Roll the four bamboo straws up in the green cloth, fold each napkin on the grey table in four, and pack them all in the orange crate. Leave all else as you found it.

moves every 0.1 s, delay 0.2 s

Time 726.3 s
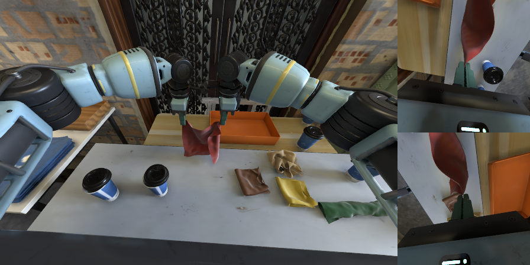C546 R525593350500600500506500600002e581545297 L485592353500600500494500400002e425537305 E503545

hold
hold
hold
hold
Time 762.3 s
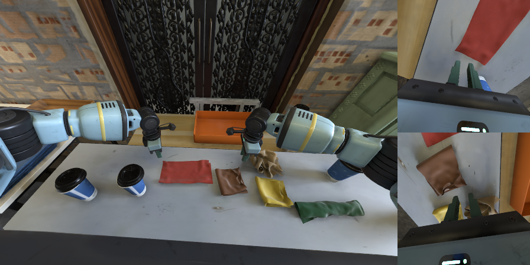C546 R552631335500600500506500600023e608563284 L455633343500600500530500405018e398553297 E503545

R507498497500500500505 L504497497500484500500
R506499497 L503497497500484500500
R507498498 L503496498500485500500
R507498498 L503496498500485500500
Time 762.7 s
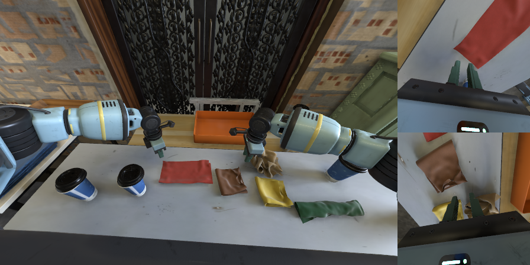C546 R555631334500600500506500600028e610563282 L456632342500600500552500415018e399551297 E503545

R507499497 L504498497500484500500
R507499497 L502504496500483500500e500499500
R508499497 L500510495500483499505
R509499498 L499513495500483499500
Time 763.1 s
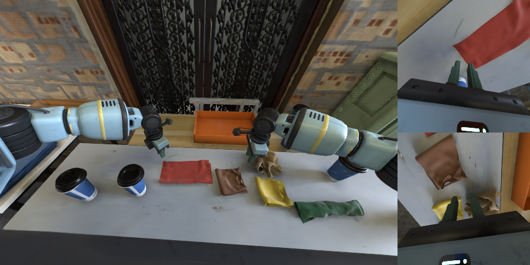C546 R558630333500600500506500600028e613562281 L458631341500600500571500430018e399551297 E503545

R509499498 L499514494499482499500
R508499497 L499514493499482499500
R508499496 L499513494500483499505
R509499497 L499513494500483500500
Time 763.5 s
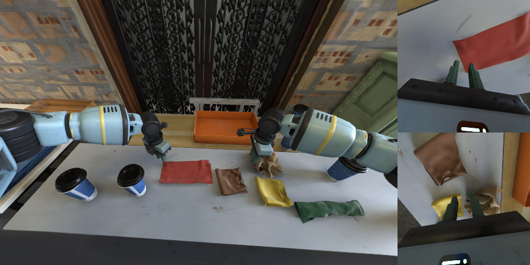C546 R562630331500600500506500600028e616562278 L457636339501600499587499451023e398553297 E503545

R509499497 L499513494500483500500e500504500
R508499497 L500513495500482499500e499504499
R508499497 L500513495500482499505e498506498
R509499497 L499513494499483499500e498507498
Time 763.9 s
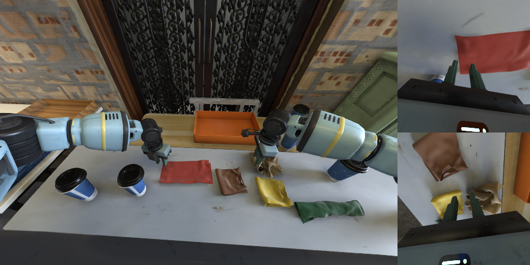C546 R565629330500600500506500600028e618561276 L457642336502600500597498475028e397556296 E503545

R508500497 L499513494499484499500
R505500499 L499508497500490499500
hold
hold
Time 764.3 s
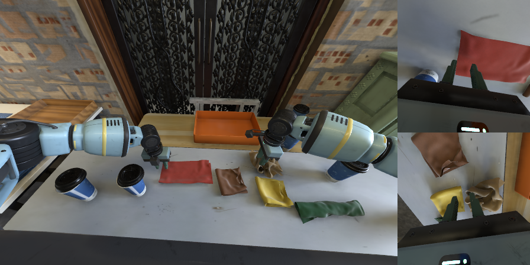C546 R569629329500600500506500600028e621561274 L457647334503600500600497500033e397559295 E503545

R500500500 L500500500500500500500
hold
hold
hold
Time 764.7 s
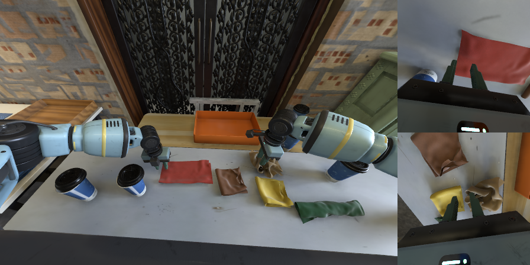C546 R569629329500600500506500600028e621561274 L456647334504600500600496501033e396559295 E503545

hold
hold
L500512501
L500523501
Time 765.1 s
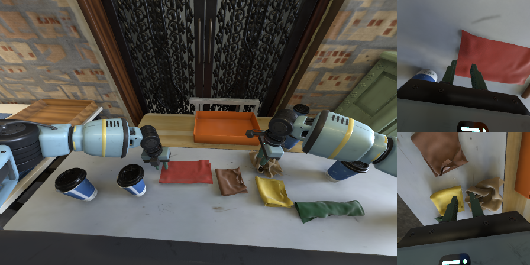C546 R569629329500600500506500600028e621561274 L456647334504600500600496501033e396559295 E503545

L500524500
L501516501
L501513500
L500512500
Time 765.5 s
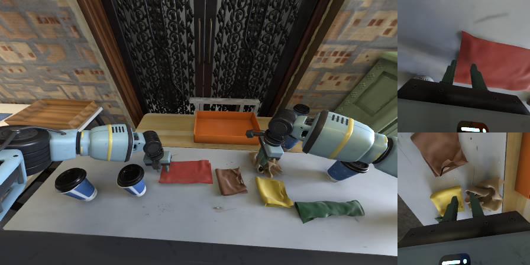C546 R569629329500600500506500600028e621561273 L457655334504600500600496501033e398564295 E503545

L500508500
hold
hold
hold
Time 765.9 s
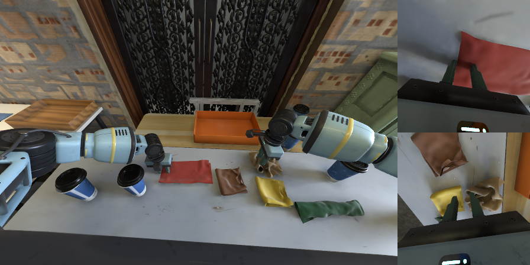C546 R569629329500600500506500600028e621561274 L457659335504600500600496501033e400566296 E503545

R499500501 L501504499500500500495
L502504499500500500490
L503504499
L503504499499500500497
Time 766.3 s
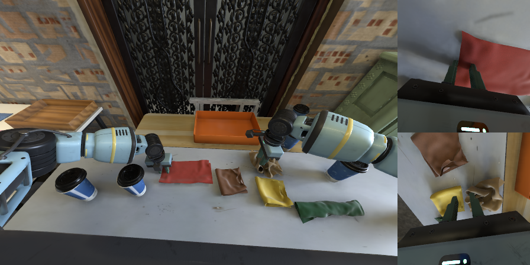C546 R569629329500600500506500600028e621561274 L457659335503600500600497501023e400566296 E503545

L503504499
L503504499500500499495
L502504499e502499501
L502504499500500500496
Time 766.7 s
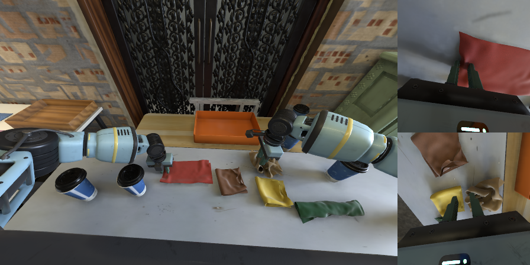C546 R569629329500600500506500600028e621561274 L458659335503600500600497501016e401566296 E503545

L503504499
L502504499499500500497
L502504499
L503504499500500500497
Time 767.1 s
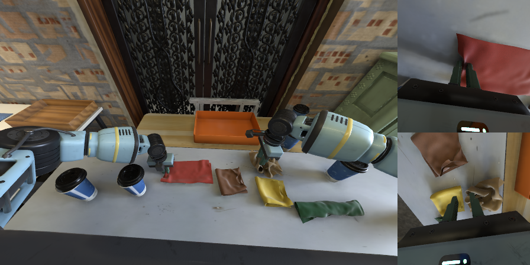C546 R569629329500600500506500600028e621561274 L459659335503600500600497501009e402566297 E503545

L503504499
L503504499
L502504499
L502504499499500500495
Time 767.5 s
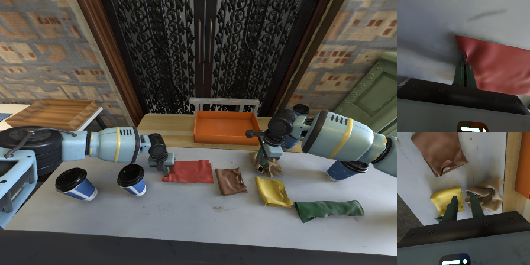C546 R569629329500600500506500600028e621561274 L460659335503600501600497501003e402566297 E503545

hold
L501504499
hold
hold
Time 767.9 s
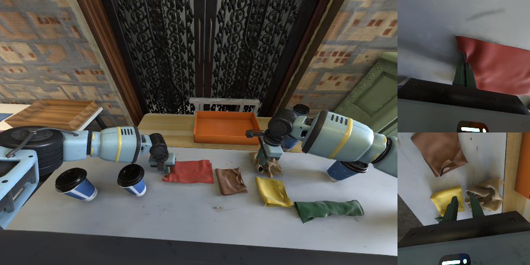C546 R569629329500600500506500600028e621561274 L461659335503600500600497501002e403566297 E503545

L501495499
L501487499
L503482500
L505483500
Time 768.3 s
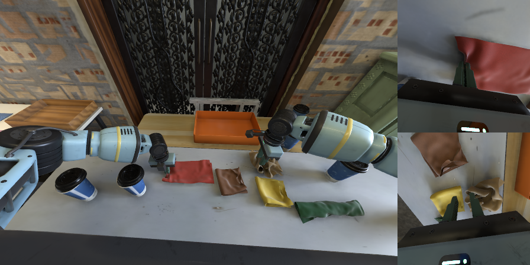C546 R569629329500600500506500600028e621561274 L461658334503600500600497501002e403566297 E503545

L505486500
L505487500
L503492500
hold
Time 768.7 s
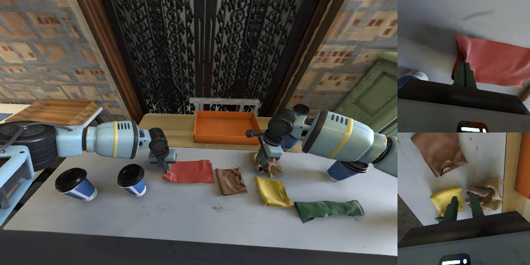C546 R569629329500600500506500600028e621561274 L463650334503600500600497501002e402562298 E503545

hold
hold
L496511500500500499500
L492521500500500499514e498508498
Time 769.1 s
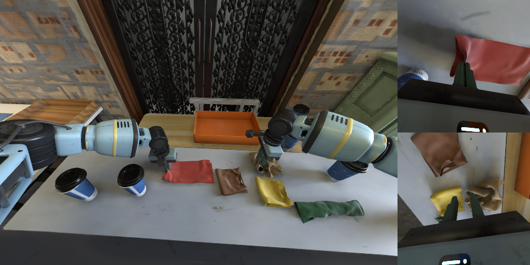C546 R569629329500600500506500600028e621561274 L463649334503600500600497501002e402561298 E503545

L492517500500500499508
L497507500501500500512
L499502500501500500500
L499502499500500500518
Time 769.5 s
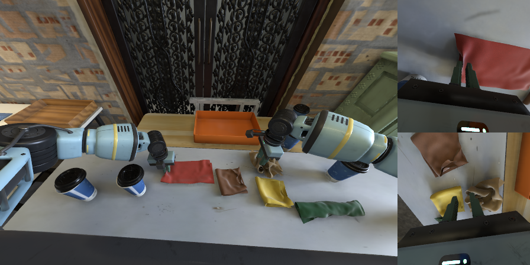C546 R569629329500600500506500600028e621561273 L461655334504600500600496501010e402564297 E503545

L498498500
L498494500500500500514
L498492500
L499493500
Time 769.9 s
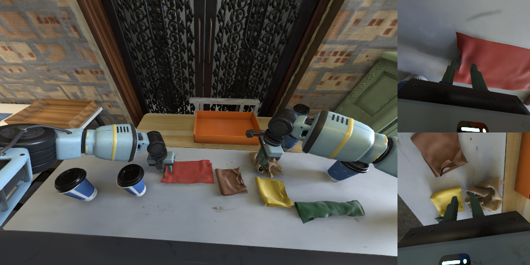C546 R569629329500600500506500600028e621561274 L460654334504600500600496501040e401564297 E503545

L500495500
hold
hold
hold
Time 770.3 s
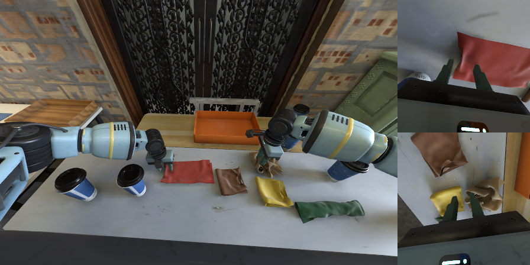C546 R569629329500600500506500600028e621561274 L460652334504600500600496501047e400562296 E503545

L502506500
L504512500
L504513500
L502511500
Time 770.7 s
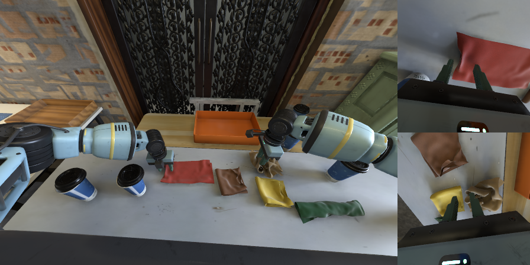C546 R569629329500600500506500600028e621561274 L461653334504600500600496501047e400563297 E503545

L500510500
L500510500
hold
hold
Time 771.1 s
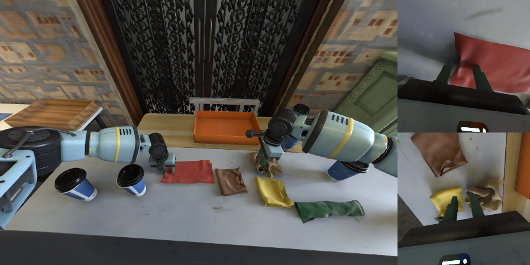C546 R569629329500600500506500600028e621561274 L461658334504600500600496501047e402566297 E503545

hold
hold
L501503500500500499495
R500500500 L502503500500500499490
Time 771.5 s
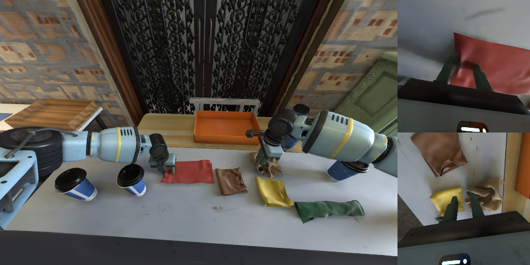C546 R569629329500600500506500600028e621561274 L461659334504600500600496501047e403566297 E503545

L505503500
L507503499500501499493
L507503499
L505503499500500499495
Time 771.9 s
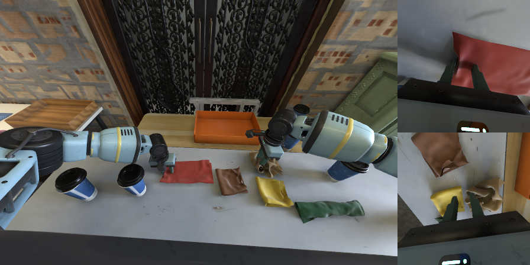C546 R569629329500600500506500600028e621561274 L462659334503600500600497501032e403566297 E503545

L504503499
L503503500500500499496
L504503500
L504503500500500500495
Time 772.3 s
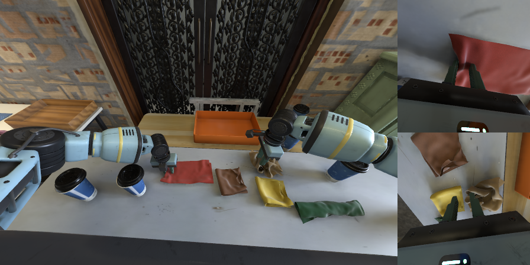C546 R569629329500600500506500600028e621561274 L463659334504600500600496501023e404567298 E503545

L504503499
L502503499499500500495
L502503499
L502503499500500500496
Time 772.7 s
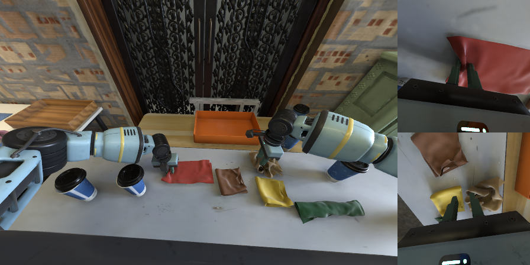C546 R569629329500600500506500600028e621561274 L464659334504600500600496501013e405567298 E503545

L503503499
L503503499500500500497
L503503499
L503503500
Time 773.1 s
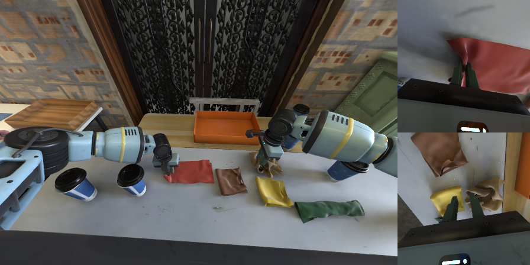C546 R569629329500600500506500600028e621561274 L465659334504600500600496501009e405567298 E503545

L503503500e505499502
L502503499
L501503499
L501503499
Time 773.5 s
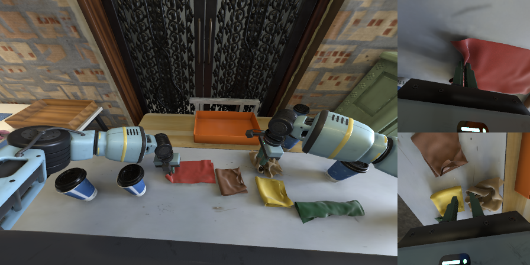C546 R569629329500600500506500600028e621561274 L467659335504600500600496501004e407567299 E503545

hold
hold
L500494499
L500485499
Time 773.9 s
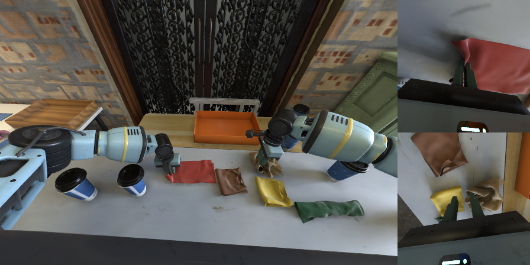C546 R569629329500600500506500600028e621561274 L467659335504600500600496501004e407567299 E503545

L502481500500500500495
L504484500
L505487500
L505488500
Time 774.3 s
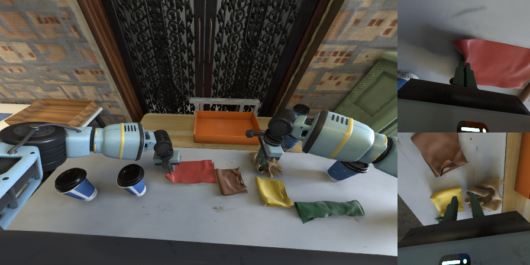C546 R569629329500600500506500600028e621561274 L467654334504600500600496501003e406564299 E503545

L503492500
hold
hold
L506491500
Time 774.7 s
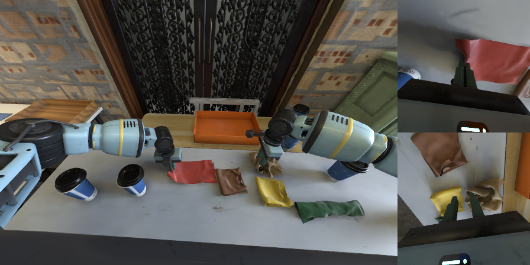C546 R569629329500600500506500600028e621561274 L469649334504600500600496501003e406562299 E503545

L512482500500500501500e508488505
L515477500500500502500
L517478500500500502500
L525480499500500503500
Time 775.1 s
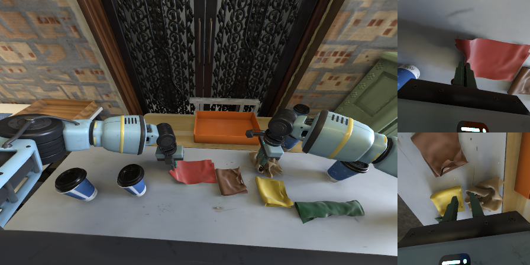C546 R569629329500600500506500600028e621561274 L473644334503600500600497501003e407560300 E503545

L535482499500500505500
L542488500500500506500e545494512
L542494500500500505500e546497509
L526499499500500503500
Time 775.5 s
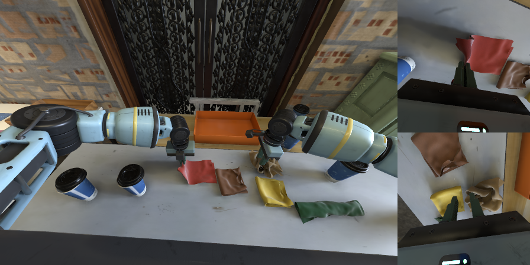C546 R569629329500600500506500600028e621561274 L485635334498600500600502501003e417556304 E503545

hold
L499501500
hold
hold
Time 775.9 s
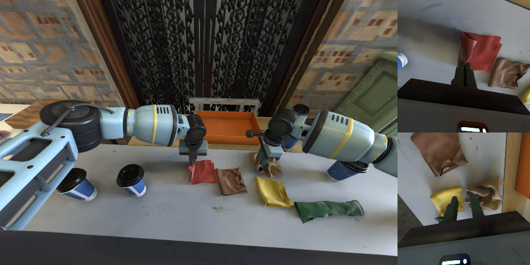C546 R569629329500600500506500600028e621561274 L494634333494600500600506501003e430555306 E503545

hold
hold
hold
L519506501500500503500
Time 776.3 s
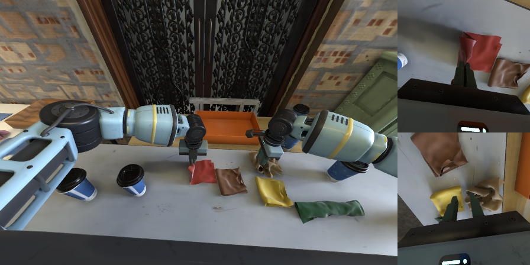C546 R569629329500600500506500600028e621561274 L494634333494600500600506501003e429555306 E503545

L538512502500500507500
L542518500500500508500
L533523500501500506500
L523526500501501504500
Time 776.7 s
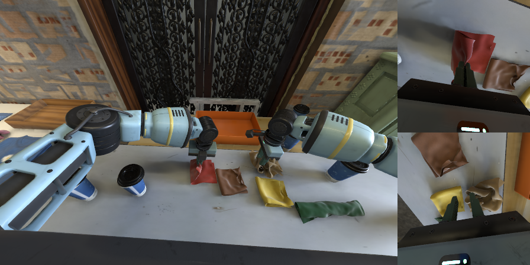C546 R569629329500600500506500600028e621561274 L504638334488599499599512501003e440558306 E503545

L517526500501501504500
L512524500500500505500
L509522500500500505500
L505518500500500503500e522511489
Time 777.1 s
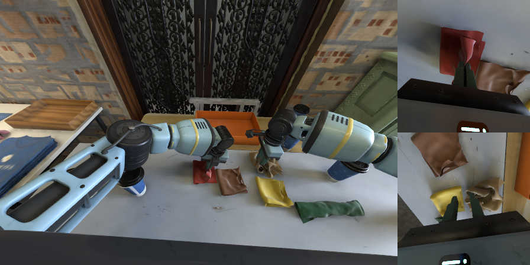C546 R569629329500600500506500600028e621561274 L514649333481598500598519501003e459566302 E503545

L503515500e514507492
L501508501e506504496
L500504500e501503499
hold
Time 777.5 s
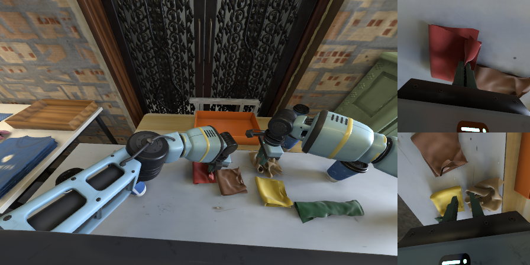C546 R569629329500600500506500600028e621561274 L516656334477597499597523501003e468572297 E503545

hold
L503500500500500497514
L506500500500500493525
L506499499500500491500
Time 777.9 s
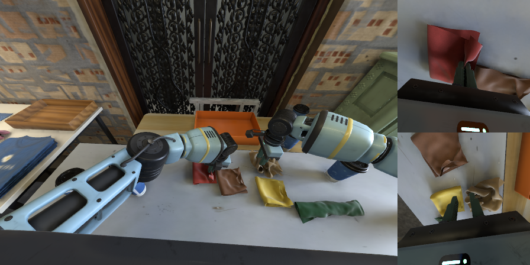C546 R569629329500600500506500600028e621561274 L516656334478597499597522501003e468572297 E503545

L506498499500500491500
L504499500500500494500
hold
L501500500
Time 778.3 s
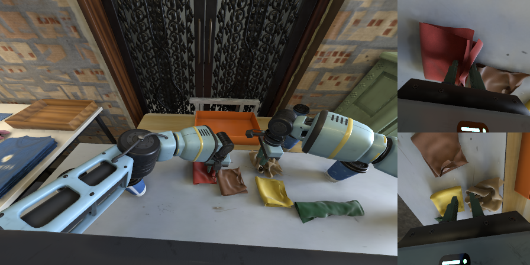C546 R569629329500600500506500600028e621561274 L519656333490599500599510501028e463572299 E503545

hold
hold
hold
L500499500500500494500
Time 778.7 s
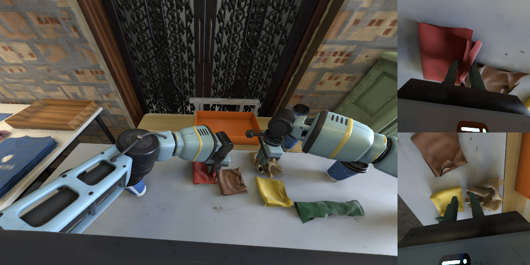C546 R569629329500600500506500600028e621561274 L519656333490600500600510501027e462572299 E503545

L501498500500500488500
L500498500500500486500
L501498500500500486500
L502498500500500484500
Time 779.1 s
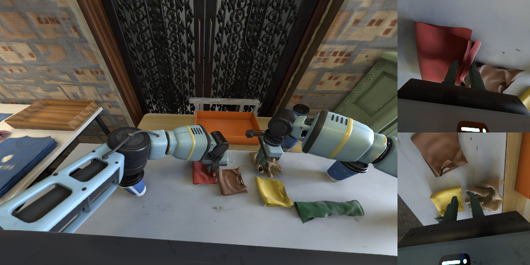C546 R569629329500600500506500600028e621561274 L519655334502600500600498501028e456572301 E503545

L504497499500500482500e468504502
L504497499500500481500e468506500
L505496500500500483500
L509498500500500489500
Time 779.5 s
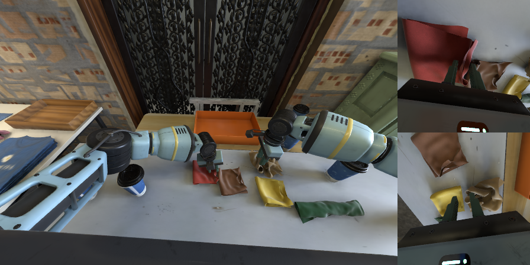C546 R569629329500600500506500600028e621561274 L520654333526597500597474500028e443573303 E503545

L515498500
L516496499
L513493500
L509485501
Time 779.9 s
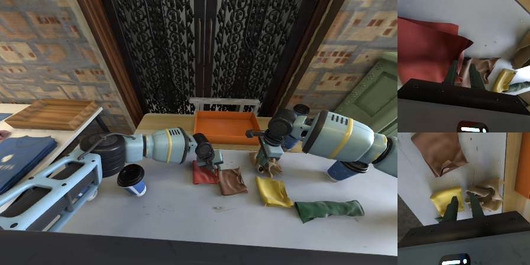C546 R569629329500600500506500600028e621561274 L524653334539592500592461500028e438576302 E503545

L503476500500499501500
L488469496500499506500e490474508
L473466492500500511500e484466509
L466464491500500514500e483464507
